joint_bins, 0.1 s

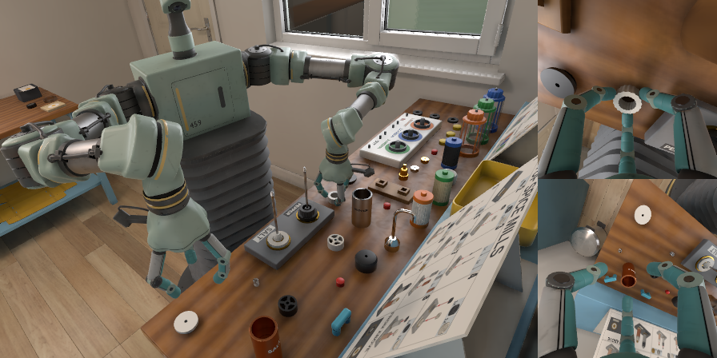R joints 102 34 -88 70 -128 126 66, 595 -258 236, 0 0 -100, -27 96 0, 64, tips 0 -40 146, 34 20 147, -34 20 147. L joints 83 49 -100 121 -127 104 16, 372 237 20, -15 7 -99, 90 -40 -17, 38, tips 0 28 147, 24 -13 147, -23 -13 147. Torso joints 324. Base. Camera 1023 -326 680, -73 39 -56, 54 84 -11

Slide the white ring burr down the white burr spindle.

128 128 128 128 128 128 128 115 128 128 128 128 128 128 128 128 128 131 128 129 129 130 130 127 40 128 128 128 128 128 128 128 128 128 128 128 128 128
